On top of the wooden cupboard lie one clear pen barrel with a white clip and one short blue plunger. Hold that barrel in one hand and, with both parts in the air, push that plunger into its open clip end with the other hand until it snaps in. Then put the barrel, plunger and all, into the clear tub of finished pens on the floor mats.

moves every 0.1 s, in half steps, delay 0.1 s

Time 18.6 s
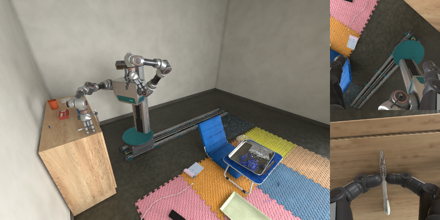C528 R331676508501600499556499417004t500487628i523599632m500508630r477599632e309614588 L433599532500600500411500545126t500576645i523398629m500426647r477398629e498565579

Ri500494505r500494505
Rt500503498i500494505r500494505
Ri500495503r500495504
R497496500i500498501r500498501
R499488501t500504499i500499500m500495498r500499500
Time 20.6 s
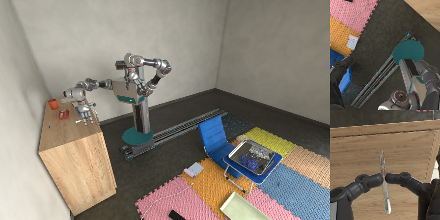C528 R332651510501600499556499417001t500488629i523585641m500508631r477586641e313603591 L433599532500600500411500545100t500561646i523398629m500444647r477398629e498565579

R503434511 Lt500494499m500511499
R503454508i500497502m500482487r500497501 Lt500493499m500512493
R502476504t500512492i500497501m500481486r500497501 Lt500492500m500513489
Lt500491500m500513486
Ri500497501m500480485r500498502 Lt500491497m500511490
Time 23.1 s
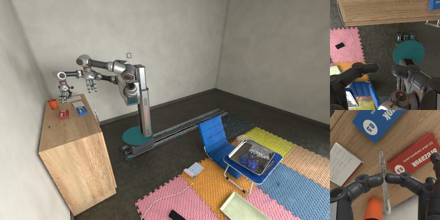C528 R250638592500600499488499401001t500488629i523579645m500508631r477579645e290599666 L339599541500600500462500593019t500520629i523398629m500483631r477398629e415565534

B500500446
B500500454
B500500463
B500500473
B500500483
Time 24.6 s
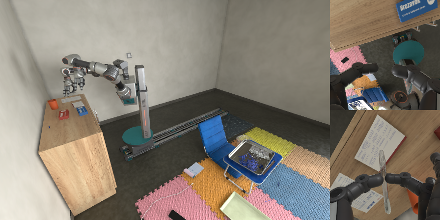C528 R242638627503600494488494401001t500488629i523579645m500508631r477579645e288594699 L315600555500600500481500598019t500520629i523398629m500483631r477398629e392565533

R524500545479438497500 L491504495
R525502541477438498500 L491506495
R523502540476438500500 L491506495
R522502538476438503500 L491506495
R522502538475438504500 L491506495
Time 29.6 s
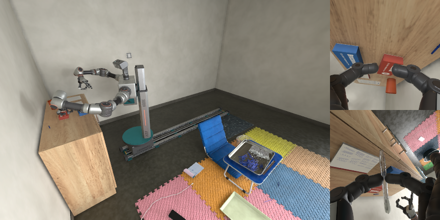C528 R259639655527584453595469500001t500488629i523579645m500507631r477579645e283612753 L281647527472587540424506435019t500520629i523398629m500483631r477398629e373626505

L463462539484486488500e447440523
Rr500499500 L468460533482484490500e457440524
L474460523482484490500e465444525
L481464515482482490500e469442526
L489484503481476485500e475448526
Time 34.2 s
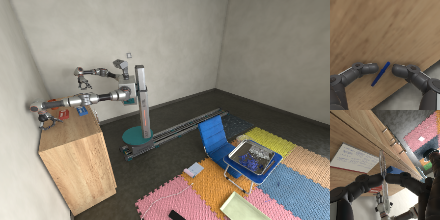C528 R260639655527584452595470500001t500489629i523578645m500507631r477578645e283612753 L246676509500600500466500406019t500519628i523398629m500483630r477398629e325622533

Lt500500501
hold
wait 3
Lt500498500m500502500
Lt500495500m500505500
hold
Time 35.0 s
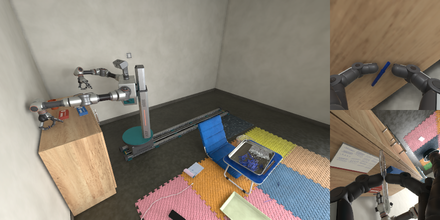C528 R260639655527584452595469500001t500489629i523578645m500507631r477578645e283612753 L246676509500600500466500406017t500519629i523398629m500483630r477398629e325622533

Lt500496500m500505500
Lt500497500m500505500
Lt500497500m500505500
Lt500497500m500505500
Lt500496500m500505500
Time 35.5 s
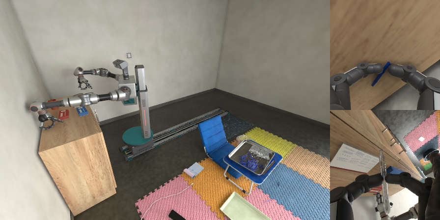C528 R260639655527584452595470500001t500489629i523578645m500507631r477578645e283612753 L246676509500600500466500406005t500513629i523398629m500491630r477398629e325622533

L500502500t500496500m500504500
Lt500496500
Lt500500499i500501501m500502498r500501501
Lt500499498i500505504m500505497r500505504
Li500506505r500506505
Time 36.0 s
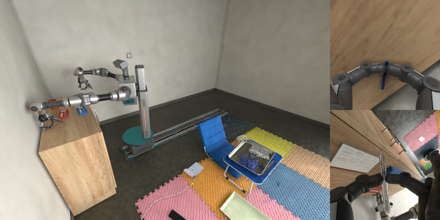C528 R260639655527584452595469500001t500489629i523578645m500507631r477578645e283612753 L246676509500600500466500406000t500511629i523399630m500494630r477399630e325622533

L500500497t500497499i500506505r500506505
Li500506505r500506505
Li500506505r500506505
Li500506505m500505497r500506505
hold
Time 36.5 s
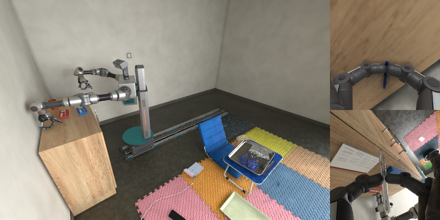C528 R260639655527584452595470500001t500489629i523578645m500507631r477578645e283612753 L246676509500600500466500406000t500511629i523403634m500494630r477403634e325622533

L499502499t500496498i500506505m500507496r500506505
L499494499t500495497m500509495
L500486497t500494496i500506504m500510494
L500480497i500504503r500504503
L500470500
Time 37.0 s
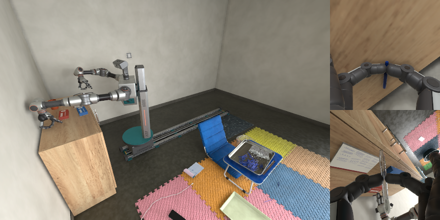C528 R259639655527584452595469500001t500489629i523578645m500507631r477578645e283612753 L246674509500600500466500406000t500511629i523411640m500495631r477409639e325621534

L500460500
L500464500
L499480501
hold
L500500500
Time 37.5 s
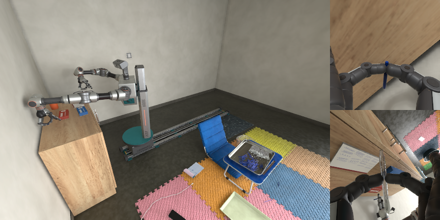C528 R260639655527584452595470500001t500489629i523578645m500507631r477578645e283612753 L246666509500600500466500406000t500511629i523411640m500495631r477410640e324618535

hold
hold
hold
hold
hold
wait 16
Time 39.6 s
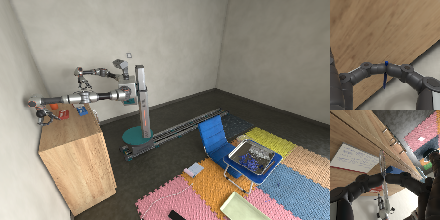C528 R260639655527584452595469500001t500489629i523578645m500507631r477578645e283612753 L246666509500600500466500406000t500511629i523410640m500495631r477410640e324618535

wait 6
L500484506499504504500
L501462514498512509500
L504430528497524516500
L505408542495534520500
L506406562491540525500
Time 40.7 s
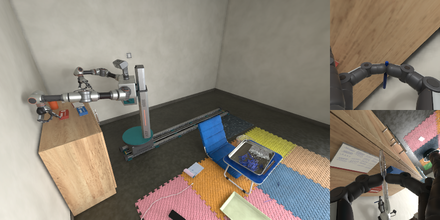C528 R259639655527584452595469500001t500489629i523578645m500507631r477578645e283612753 L246656514491600498454494411000t500511629i523410640m500495631r477410640e333609529

L507420582489542525500
L508434599487544526500
L508446611483546528500
L508452617480546528500e536470489
L507454619479546527500
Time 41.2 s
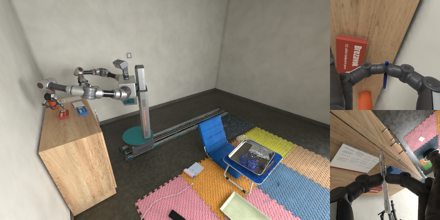C528 R260639655527584452595469500001t500489629i523578645m500507631r477578645e283612753 L247636539465593493427468439000t500511629i523410640m500495631r477410640e347599523

L507452619477544525500t500494497i500501500m500511493r500501501
L507454619475542526500
L507454619472542526500
L508452617467540524500i500505503e495456530
L508452617466538523500e490450542
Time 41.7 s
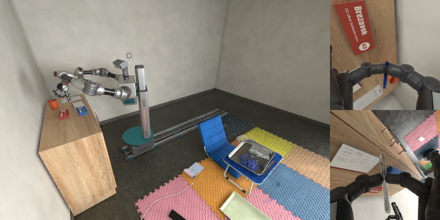C528 R259639655527584452595469500001t500489629i523578645m500507631r477578645e283612753 L249623571440579490423439483000t500511629i523412640m500495631r477412640e348590527

L508456617465536525500i500506503e484452548
L508468617465532525500e482452553
L509482616463530523500
L513508611466526520500i500503501
L516532605468522517500
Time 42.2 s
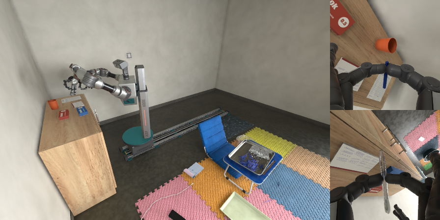C528 R260639655527584453595469500001t500489629i523578645m500507631r477578645e283612753 L251614603421559487440426529000t500511629i523419644m500495631r477411640e342577543

L513538587478514513500
L511534566488508508500e473482557
L507524541495504503500
L504512522
hold
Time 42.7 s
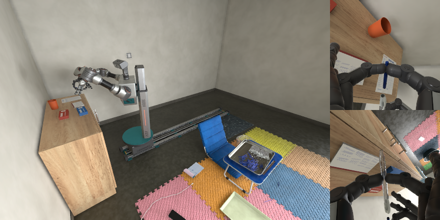C528 R260639655527584452595469500001t500489629i523578645m500507631r477578645e283612753 L253622621415550487450427546000t500511629i523421645m500495631r477411640e336573555

hold
L500500500
hold
hold
hold
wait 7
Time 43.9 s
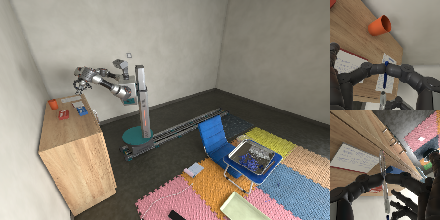C528 R260639655527584452595469500001t500489629i523578645m500507631r477578645e283612753 L253623622415551487449427545000t500511629i523421645m500495630r477411640e335573555

hold
hold
hold
hold
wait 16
L502506504
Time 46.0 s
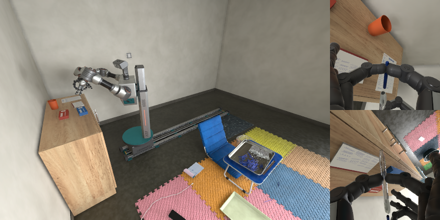C528 R260639655527584452595469500001t500489629i523578645m500507631r477578645e283612753 L253623622415551487449427545000t500511629i523421645m500495630r477411640e335573555

L503510508
L502510513
L502506513
L500502508
L500500503
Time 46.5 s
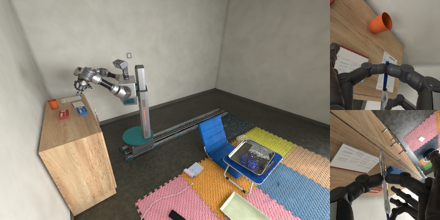C528 R260639655527584452595469500001t500489629i523578645m500507631r477578645e283612753 L254625624415551487449427545000t500511629i523421645m500495630r477411640e334573558

hold
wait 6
L502502504
L502504510
L501506511
L502506510
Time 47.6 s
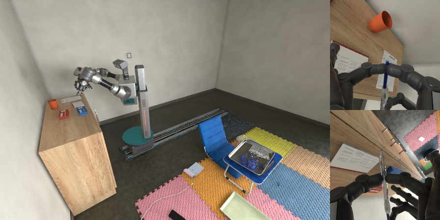C528 R260639655527584452595469500001t500489629i523578645m500507631r477578645e283612753 L254625626415551487449427545000t500511629i523421645m500495630r477411640e333573559

L502506510
L502504510
L502504510
L502506510
L502506510
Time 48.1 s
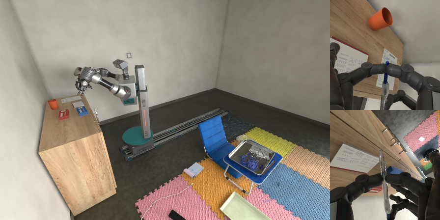C528 R260639655527584452595469500001t500489629i523578645m500507631r477578645e283612753 L255627629415551487449427545000t500511629i523421645m500495630r477411640e332573561

L502504510
L502504510
L500506508
L500506508
L502506510
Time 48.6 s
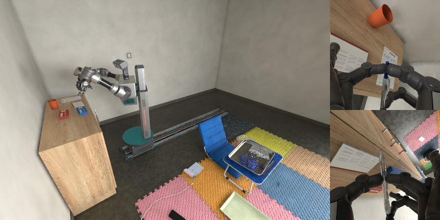C528 R259639655527584452595469500001t500489629i523578645m500507631r477578645e283612753 L255628631415551487449427545000t500511629i523421645m500495630r477411640e330573564

L502504510
L502504510
hold
hold
L500500500
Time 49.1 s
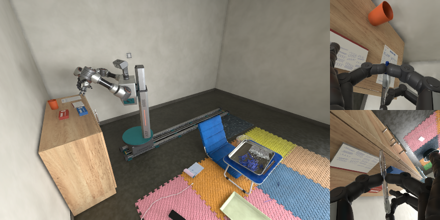C528 R260639655527584452595469500001t500489629i523578645m500507631r477578645e283612753 L255629633415551487449427545000t500511629i523421645m500495630r477411640e330573565

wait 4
Lt500497498m500505497
Lt500500499m500501500
Lt500501500m500499500
Lt500502500m500498500
Lt500503500m500497500
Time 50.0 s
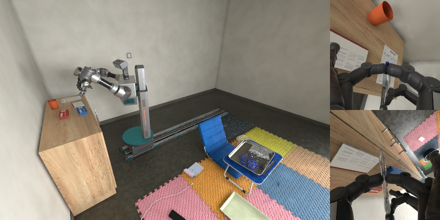C528 R260639655527584452595469500001t500489629i523578645m500507631r477578645e283612753 L255629633415551487449427545000t500512629i523421645m500494631r477411640e330573565

Lt500505500i500492496m500492500r500495497
Li500486492m500492500r500493495
Lt500502500i500486492r500491493
Li500487491
Li500489492r500493494
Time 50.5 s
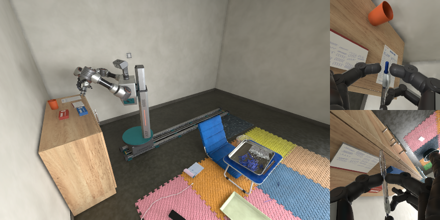C528 R260639655527584452595469500001t500489629i523578645m500507631r477578645e283612753 L255629633415551487449427545012t500516629i523404635m500486631r477404635e330573565

L500498494i500492494r500493494
L498494485i500495496r500493494
L497494476r500496496e513496482
L497500473r500498498
L497506479r500499499
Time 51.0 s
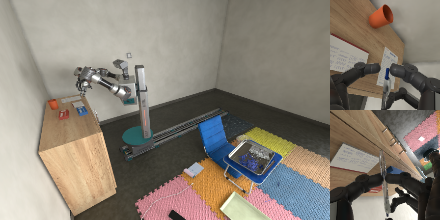C528 R260639655527584452595469500001t500489629i523578645m500507631r477578645e283612753 L255628629415551487450427545013t500516629i523398629m500486631r477398630e332573562

L499512486
L501516499
L503514511
L504512520
L504510522
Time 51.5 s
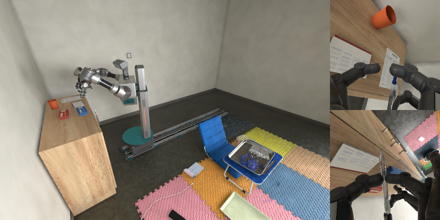C528 R260639655527584453595469500001t500489629i523578645m500507631r477578645e283612753 L255631629415551487450427545013t500516629i523398629m500486631r477397629e330574562

L502510518
L502508515
L502506513
hold
hold
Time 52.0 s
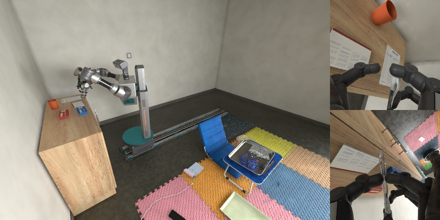C528 R259640655527584453595469500001t500489629i523578645m500507631r477578645e283612753 L256633632415551487449426545013t500516629i523398629m500486631r477397629e329574565

hold
R500500500 L500498497
R502502504 L499494489
R503506511 L497490479
R504508514 L494484473
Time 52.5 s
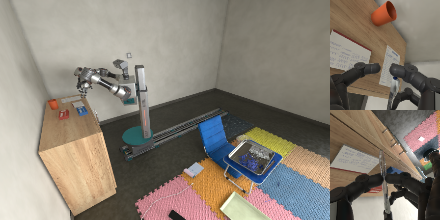C528 R260640656527584452595470500001t500489629i523578645m500507631r477578645e283613755 L256632630415551487449427545013t500516629i523398629m500486631r477397629e330575563

R504508517 L490476472
R502508518 L486468471
R502508518 L479456473e521492479
R502508515 L474450475
R501508514 L479454479
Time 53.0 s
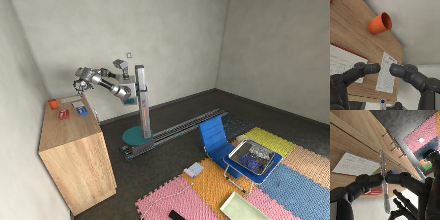C528 R261643661527584452595470500001t500489629i523578645m500507631r477578645e285614759 L251622622415551487449427545013t500516629i523398629m500486631r477397629e334574556

R501506511 L483464483
L490480491
hold
hold
hold
B499499502
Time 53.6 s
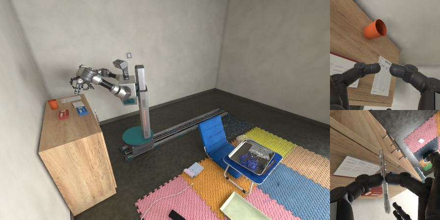C528 R261643662527584452595469500001t500489629i523578645m500507631r477578645e285615760 L249617620415551487449427545013t500516629i523398629m500486631r477397629e336573555

B496498507
B491497514
B487495522
B482492529
R501500501 B476491536
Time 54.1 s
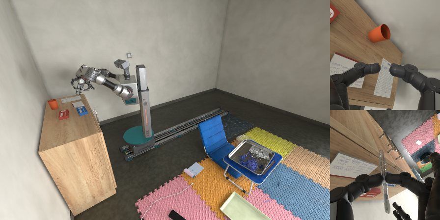C528 R266643657530584454595469506001t500489629i523578645m500507631r477578645e284615756 L256617614416551482447427542013t500516629i523398629m500486631r477397629e348573554

B471491543
B466489550
B461489555
B455490560
B450491566
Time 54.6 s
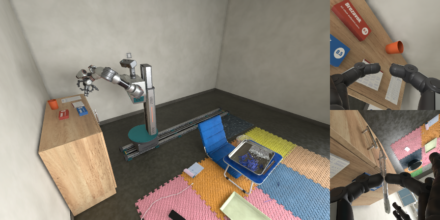C528 R287644642538584461592469525001t500489629i523578645m500507631r477578645e286615743 L286617598421551466440427531013t500516629i523398629m500486631r477397629e387574557

B444493571
B440495574
B436498577
B433502580
B430506582
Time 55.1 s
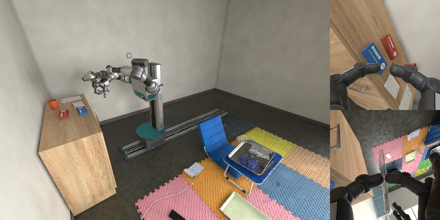C528 R331643624548584473581469550001t500489629i523578645m500507631r477578645e301615721 L342617582434551445433427513013t500516629i523398629m500486631r477397629e451574571

B429511583
B429516583
B430520583
B433524582
B437527581
